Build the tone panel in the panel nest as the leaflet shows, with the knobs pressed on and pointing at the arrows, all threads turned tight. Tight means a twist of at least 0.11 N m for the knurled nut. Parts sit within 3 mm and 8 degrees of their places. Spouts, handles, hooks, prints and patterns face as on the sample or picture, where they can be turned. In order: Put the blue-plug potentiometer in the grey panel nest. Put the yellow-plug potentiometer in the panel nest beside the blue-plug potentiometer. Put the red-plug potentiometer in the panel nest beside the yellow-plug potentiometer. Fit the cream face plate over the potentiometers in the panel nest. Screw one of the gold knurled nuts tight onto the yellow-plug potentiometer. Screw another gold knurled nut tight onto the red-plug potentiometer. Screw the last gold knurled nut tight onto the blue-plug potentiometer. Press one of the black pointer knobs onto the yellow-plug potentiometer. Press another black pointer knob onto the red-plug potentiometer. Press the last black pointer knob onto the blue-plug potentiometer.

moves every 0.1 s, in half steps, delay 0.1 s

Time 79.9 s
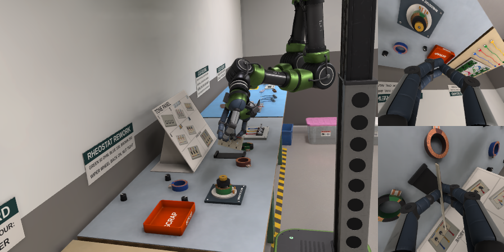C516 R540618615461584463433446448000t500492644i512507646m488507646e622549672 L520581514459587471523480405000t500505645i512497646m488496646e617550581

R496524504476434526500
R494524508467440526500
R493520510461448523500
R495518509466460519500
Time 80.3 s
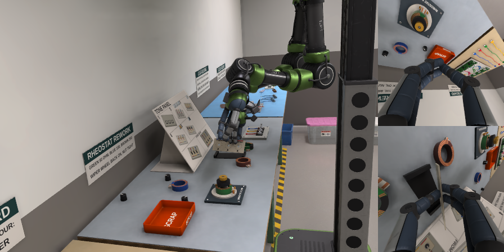C516 R538622615469571437465430438000t500492644i512507646m488507646e625550675 L520581514459587471523480405000t500505645i512497646m488496646e617550581

R495512509472472515500
R499506506484484510500
hold
hold
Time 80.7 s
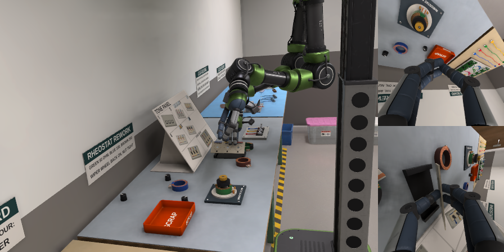C516 R538624615476558423480419445000t500492644i512507646m488507646e625550677 L520581514459587471523480405000t500505645i512497646m488496646e617550581

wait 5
R504498500
hold
hold
hold
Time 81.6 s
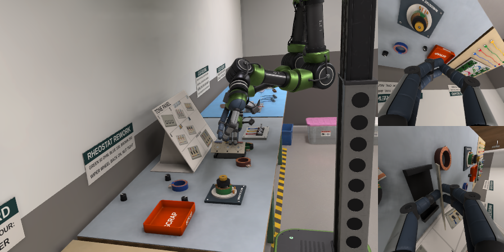C516 R538624615476558422481419445000t500492644i512507646m488507646e625550677 L520581514459587471523480405000t500505645i512497646m488496646e617550581

hold
R505506503496496503500
R506512505494492504500
R508516506
R505514503496496503500
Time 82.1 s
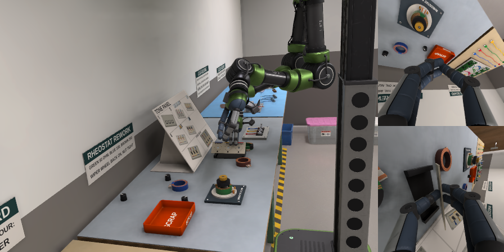C516 R539625616477556421483417446000t500492644i512507646m488507646e625550677 L520581514459587471523480405000t500505645i512497646m488496646e617550581

R504510500
hold
hold
hold
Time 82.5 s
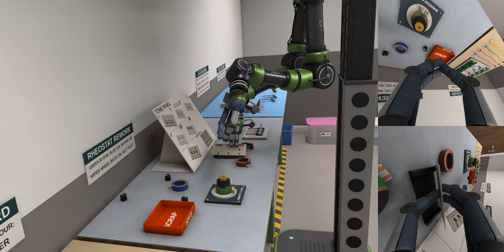C516 R539627616477555420484417447000t500492644i512507646m488507646e625550677 L520581514459587471523480405000t500505645i512497646m488496646e617550581

R500494496515500496500t500505498i500495498m500495498
R498490490529500492500t500499500i500499500m500499500
R496490487539500489500t500499500i500502500m500502500
R497498487542500488500t500498500i500503500m500503500
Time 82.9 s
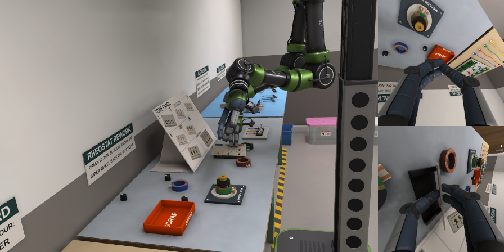C516 R539626615480566428481425437001t500490645i512508647m488508646e622549675 L520581514459587471523480405000t500505645i512497646m488496646e617550581

R496502489539500489500t500497500i500504500m500504500
R497506492539500489500t500492500i500509500m500508500
R496506494537500489500t500483500i500516500m500516500
R498506495537500489500t500477500i500523500m500523500
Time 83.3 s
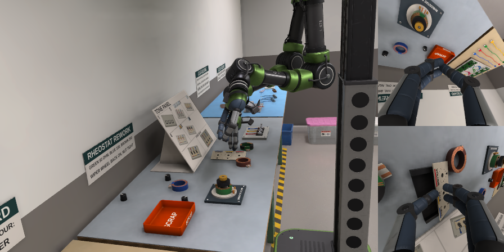C516 R538627613484580443477441423012t500485645i512514646m488513646e617548671 L520581514459587471523480405000t500505645i512497646m488496646e617550581

R498506495535500489500t500473500i500527500m500527500
R498506495535500489500t500480500i500521500m500522500
R498508495535500489500i500513500
R500508496534500490500m500506500
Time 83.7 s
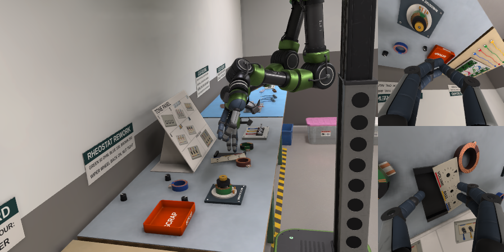C516 R537629613489591461474460412067t500457645i512541647m488541646e609544664 L520581514459587471523480405000t500505645i512497646m488496646e617550581

R501508498533500492500
R502506501529500492500
R504504506519500494500
R504500511
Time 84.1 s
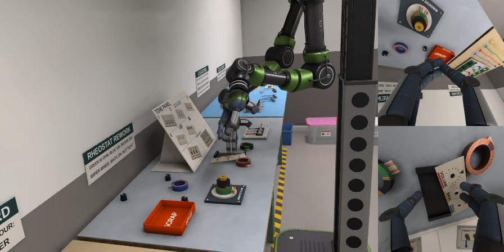C516 R537631613494598479473478406073t500455645i512544647m488544646e601539655 L520581514459587471523480405000t500505645i512497646m488496646e618550581

R505500512
hold
hold
hold
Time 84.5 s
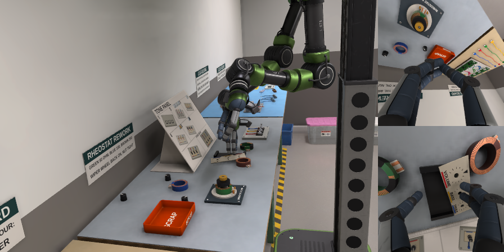C516 R537631614495598481472480406073t500455645i512544647m488544646e600538654 L520581514459587471523480405000t500505645i512497646m488496646e618550581

R502498501
R501496498503498499500
R494486490506492496500
R484478478512486495500
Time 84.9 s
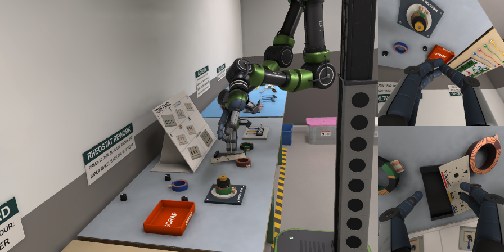C516 R537631614496598482473481406073t500455645i512544647m488544646e599538654 L520581514459587471523480405000t500505645i512497646m488496646e618550581

R479476471513482491500
R478482469516480490500
R483488476513484491500
Re424396433
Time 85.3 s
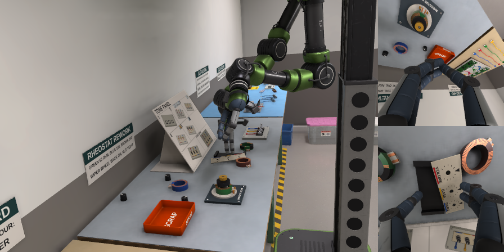C516 R533628609502600490483491402073t500455645i512544647m488544646e586523641 L520581514459587471523480405000t500505645i512497646m488496646e617550581

R501494498
hold
hold
hold
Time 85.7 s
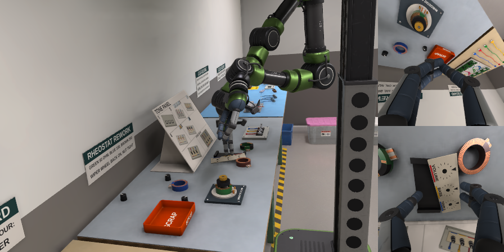C516 R533627608504600492484493401073t500455645i512544647m488544646e581515637 L520582514459587471523480405000t500505645i512497646m488496646e618550581

hold
hold
hold
Lt500499500i500500501m500499500
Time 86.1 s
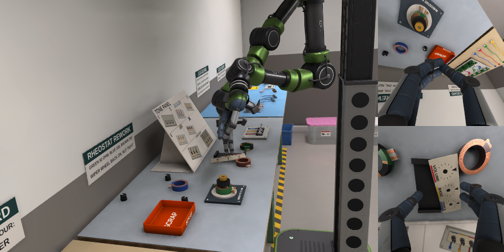C516 R533627608504600492484493401073t500455645i512544647m488544646e581515637 L520581514459587471523480405000t500505645i512497646m488496646e618550581

Lt500514505i500486504m500486504
Lt500536508i500464507m500464507
Lt500558503i500442502m500442503
Lt500554497m500454500
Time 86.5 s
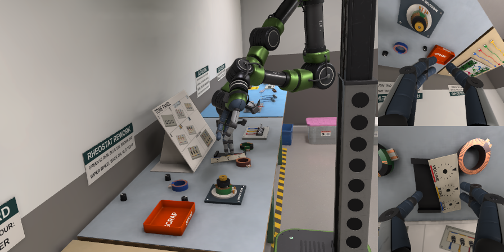C516 R533627608504600492484493401073t500455645i512544647m488544646e581515637 L520581514459587471523480405056t500538653i512465654m488464653e618550581

Li500463494m500471497
Lt500518494i500479494m500480494
hold
hold
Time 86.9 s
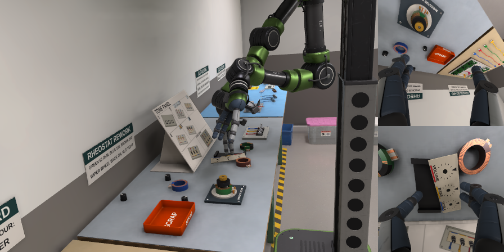C516 R533627608504600492484493401073t500455645i512544647m488544646e581515637 L520581514459587471523480405125t500573646i512429648m488432649e618550581

R503498508499500502500e532546525 L504500506502496501500t500494499i500505499m500503498
R507494517500500504500 L504504511504492502500t500488500i500512500m500510499
R514492525499502506500 L504506515505490503500t500488500i500512500m500511500
R517488529499502506500 L505506516507490504500t500488500i500511500m500511500
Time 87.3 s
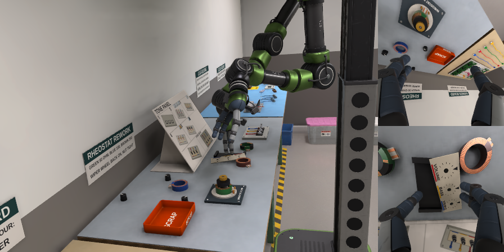C516 R533627609502600492484493401073t500455645i512544647m488544646e585522640 L520582515460587471526481405114t500566646i512436647m488435647e618550581

R515488528499502506500 L505506516507488504500t500489500i500511500m500511500
R513488531500502509500 L506510519509486505500t500489500i500511500m500511500
R519484550499504515500 L505518530517476506500t500489500i500511500m500511500
R529478575499506520500 L507528544524464510500t500489497i500511497m500511497
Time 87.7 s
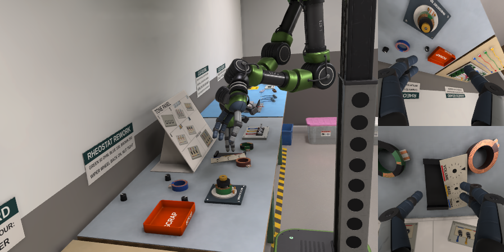C516 R535625615498600492483492402073t500455645i512544647m488544646e595533649 L521584518459587472533486407087t500553646i512449647m488448647e617550580

R541470601498508526500 L510536559531452514500t500489492i500511492m500511493
R548466623498508530500 L514544574537442516500t500488488i500512488m500512488
R553462639499510533500 L515550581541436516500t500496499i500503499m500501501
R555462644500510531500 L516554584543432517500t500498497i500501497m500502497
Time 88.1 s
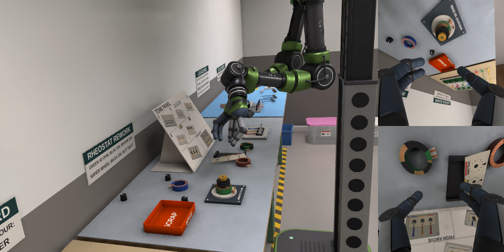C516 R540620631483598491481487403073t500455645i512544647m488544646e614546665 L522591528459588477559506419057t500538637i512464638m488463638e617550579

R553462643502512528500 L514554583545430518500t500499499i500501499m500501499
R551464642505512525500 L514554583545430518500t500494497i500505497m500506496
R549464643507512521500 L515554581546430516500t500499498i500499500m500500499
R549462643509512518500 L515552581546432515500t500497499i500501499m500501499
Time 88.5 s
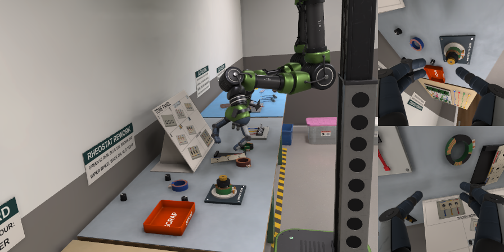C516 R549614656467594493477484404073t500455645i512544647m488544646e637551681 L524600543457589482583531454053t500535636i512465637m488465638e617550579

R549462642510512512500 L515548581547432513500t500501497i500500497m500500496
R549462642512512508500 L517544582549432509500t500499500i500501500m500501500
R548462641515512505500 L515540581548430506500t500496498i500503499m500503499
R548462641516514504500 L514540583548430502500t500500499i500500499m500501500
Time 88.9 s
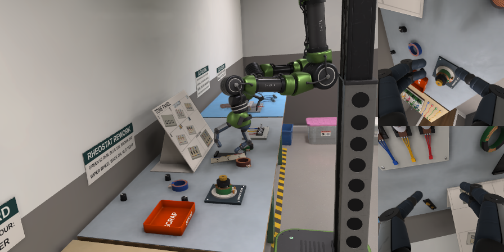C516 R557607684460591501471488405073t500455645i512544647m488544646e658549687 L526609559457590490590544507051t500534634i512466636m488466636e619550579

R545462642518514500500 L512538582547428497500t500497498i500502498m500502498
R545462642517514497500 L509536583545428491500t500496498i500504498m500504498
R543462641519514494500 L508534582540428487500t500503500i500499499m500498499
R545462642518514491500 L505534583537428480500
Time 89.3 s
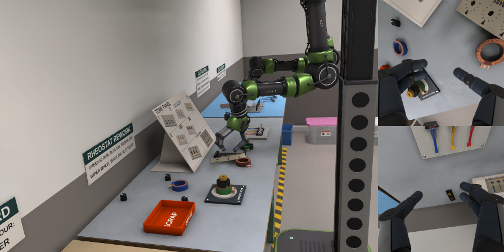C516 R564600708461591513463497407073t500454645i512544647m488544646e666547681 L528616573463593496578533554045t500531632i512469634m488469634e620550578

R545462642517514488500 L503532582532426476500
R547462642517514488500 L501532581528426471500i500498500
R548462641517514488500 L502530580522426466500
R552464641517512488500 L501532579517428462500
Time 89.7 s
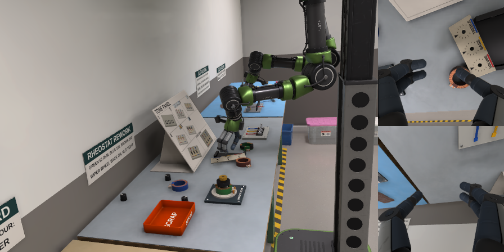C516 R572594733468592524456508410073t500454645i512544647m488544646e663547673 L529622588479598499550511586053t500536633i512466634m488466634e616550577

R558464637515512488500 L500530576512432459500
R567464634517510488500 L501532570506438461500
R575466630519508489500 L500526558504448466500
R584468627519506489500 L501522543500460473500
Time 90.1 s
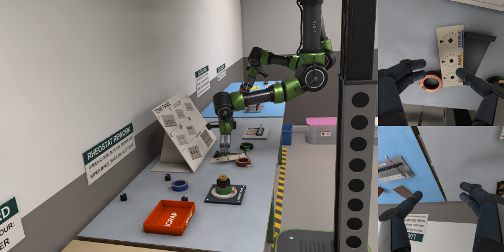C516 R581588753475591532452517414073t500454645i512544647m488544646e657548670 L529627599500600501519499598053t500536633i512466634m488466634e610551576

R585468619520504492500 L503514526499474484500
R582470609518502491500 L503508513
R570476592517502493500
R554482570
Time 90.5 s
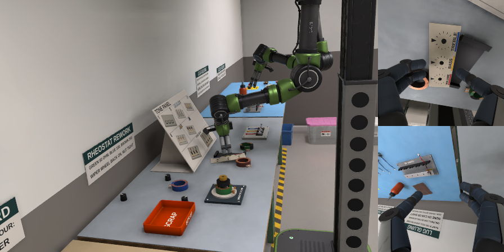C516 R595583773480589542452528417073t500454645i512544647m488544646e651549668 L529630603510599501504499600053t500536633i512466634m488466634e605551577

R536488548509502496500
hold
hold
R502498501502500501500
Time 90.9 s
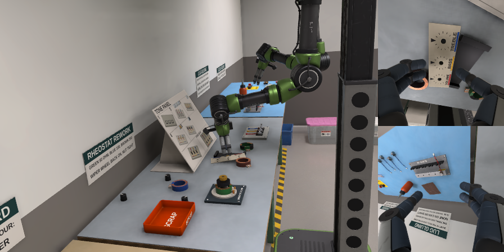C516 R601581782482587546452533419073t500454645i512544647m488544646e647550669 L529630604510600501504498600053t500536633i512466634m488466634e605551577

hold
L503498499
hold
hold
hold
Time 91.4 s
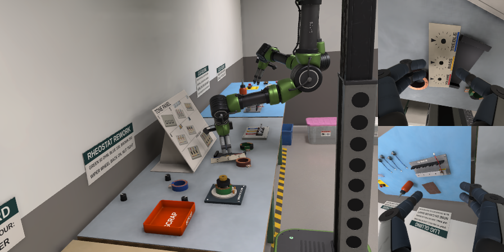C516 R600581782482587546452533419073t500454645i512544647m488544646e647550669 L529629604510600501504498600053t500536633i512466634m488466634e606551577

hold
R501500498
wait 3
L505516498503498499500
L508530497
L508534497
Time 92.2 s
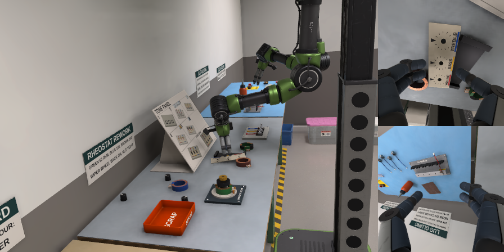C516 R600581782482587546452533419073t500454645i512544647m488544646e647550669 L529631604510599502504498600053t500536633i512466634m488466634e605551577

L505526498
L504518497
R503498499 L503512499
L503510499
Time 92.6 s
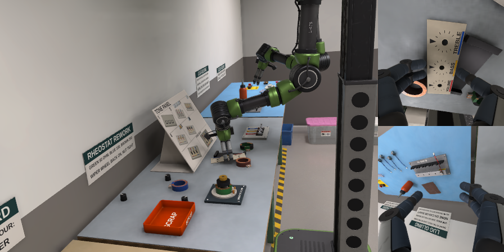C516 R600581782482587546452533419073t500454645i512544647m488544646e647550669 L530635603510599502503497600053t500536633i512466634m488466634e604551577

L503506499
hold
hold
L503500499
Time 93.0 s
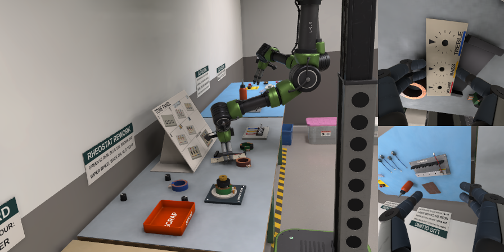C516 R600581782482587546452533419073t500454645i512544647m488544646e647550669 L530637603510599502503497600053t500536633i512466634m488466634e604551577

hold
hold
L504500497
Lt500499499
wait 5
L503502499i500505497m500505496
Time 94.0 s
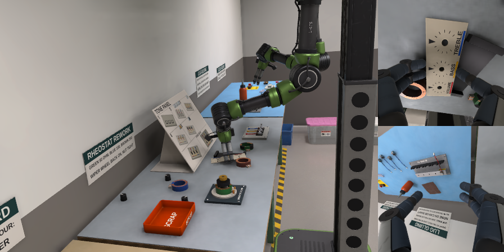C516 R600581782482587546452533419073t500454645i512544647m488544646e647550669 L530637603510599502503497600053t500535632i512466634m488465634e604551577

L503504499
Li500499500m500499500
L503504499t500496499i500500501m500500502
L503504499t500494499i500501501
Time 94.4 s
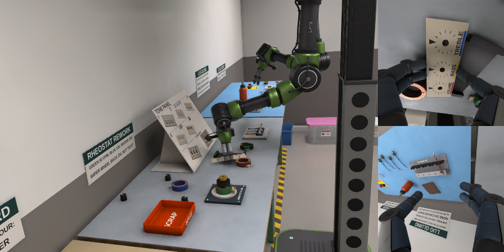C516 R600581782482587546452533419073t500454645i512544647m488544646e647549669 L530637603510599503503497600052t500536632i512467632m488467633e604551577

Li500503500m500503500
Lt500495499m500503499
Lt500496499
Li500503499
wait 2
L501500498
hold
L501496498
L501494498
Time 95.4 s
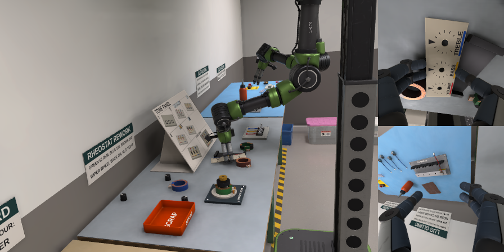C516 R600581782482587546452533419073t500454645i512544647m488544646e647550669 L530637603510599503503497600050t500534631i512467633m488467633e604551577

L501492498
L501490498
L501486498t500497499i500503499m500503499
L500482500i500503499m500503499
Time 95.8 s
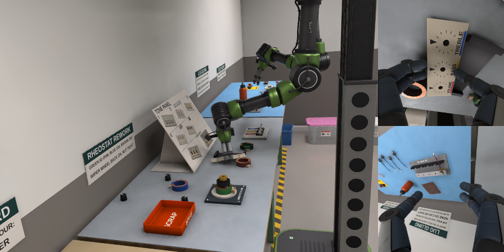C516 R600581782482587546452533419073t500454645i512544647m488544646e647550669 L530636603510599503503497600046t500531631i512468632m488468633e605551577

Lt500496498i500503499
Lt500495498i500503499m500503499
L501496498t500493496i500506497m500505497
hold
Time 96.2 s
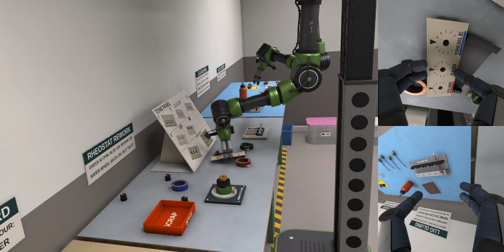C516 R600581782482587546452533419073t500454645i512544647m488544646e647550669 L530634603510599502503497600045t500531630i512469632m488469633e605551577

hold
Li500504499
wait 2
L500498500
hold
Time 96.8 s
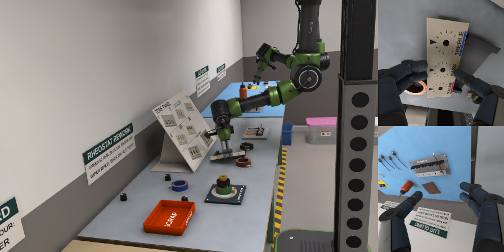C516 R600581782482587546452533419073t500454645i512544647m488544646e647550669 L530634603510599502503497600045t500531629i512469631m488469631e605551577

hold
L503506499
L504514500
L504518500
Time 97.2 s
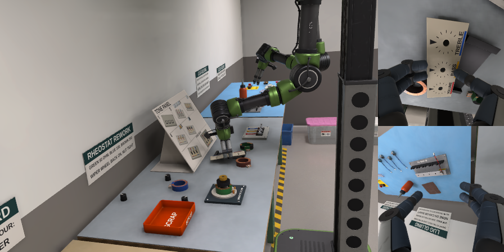C516 R600581782482587546452533419073t500454645i512544647m488544646e647550669 L530635603510599502503497600045t500531629i512469631m488469631e605551577

L504514500
L503510499
L503506499
hold
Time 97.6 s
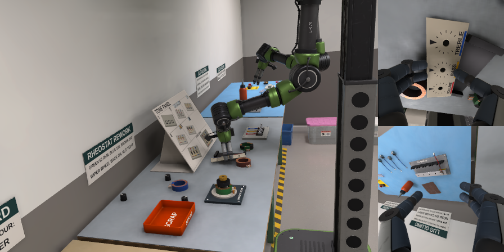C516 R600581782482587546452533419073t500454645i512544647m488544646e647549669 L530637603510599503503497600045t500531629i512469631m488469631e604551577

L503504499
hold
hold
L503480499
L507456504501504503500
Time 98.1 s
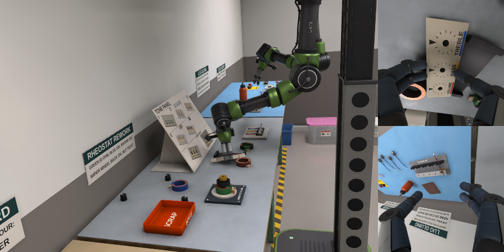C516 R600581782482587546452533419073t500454645i512544647m488544646e647550669 L530637603510599503503497600045t500531629i512469631m488469631e604551577

L522438522509516513500
L544438542514530525500
L560448559519540534500
L563456566520544537500
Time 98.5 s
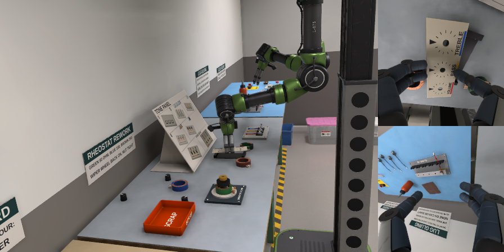C516 R600581782482587546452533419073t500454645i512544647m488544646e647550669 L535627609499600508518492598045t500531629i512469631m488469631e615551575

L563466570520548537500
L564472573518550536500
L565478575514552534500
L566480578511554532500
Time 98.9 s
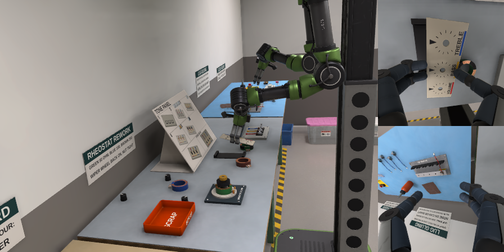C516 R601581782482587546452533419073t500454645i512544647m488544646e647550669 L544622621483597519543490590045t500531629i512469631m488469631e625549572

L567484581506556528500
L565486584503558524500
L563490588500560518500
L562492590497562514500
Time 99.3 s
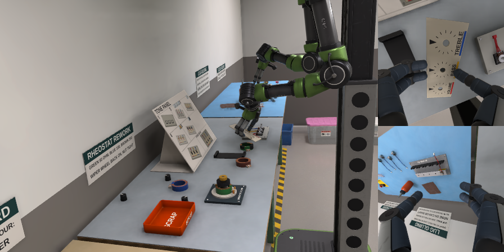C516 R600581782482587546452533419073t500454645i512544647m488544646e647550669 L555619635475593529571497570045t500531629i512469631m488469631e629548565

L561498591493562510500
L560500591487562507500
L557504591483560503500
L553506590478560500500
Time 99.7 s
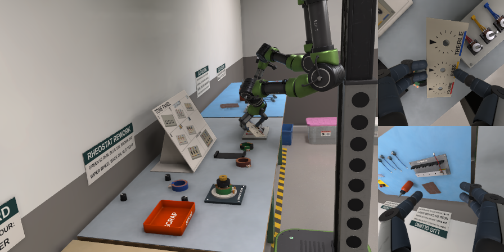C516 R600581782482587546452533419073t500454645i512544647m488544646e647550669 L565619651481593532592506540045t500531629i512469631m488469631e620549564

L551508589474558494500
L549508585471556492500
L545508583469554486500
L540510581467552486500
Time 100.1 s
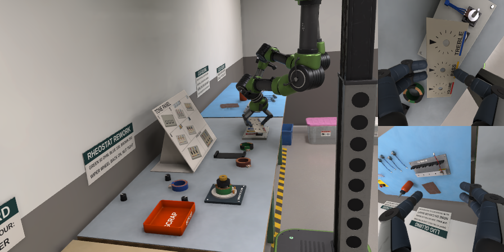C516 R600581782482587546452533419073t500454645i512544647m488544646e647550669 L574621666493597522600506505045t500531629i512469631m488469631e606551578

L535514576467548481500
L532518570469544482500
L526520556475534483500
L518518540479526487500
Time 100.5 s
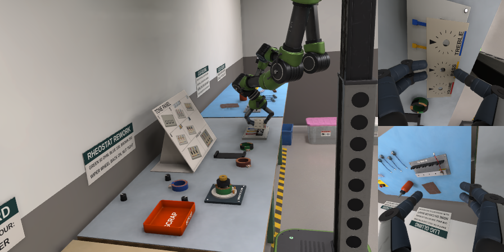C516 R600581782482587546452533419073t500454645i512544647m488544646e647550669 L580624679506600503597494477045t500531629i512469631m488469631e595546603

L511512519488514492500
Li500506498m500504499
hold
hold
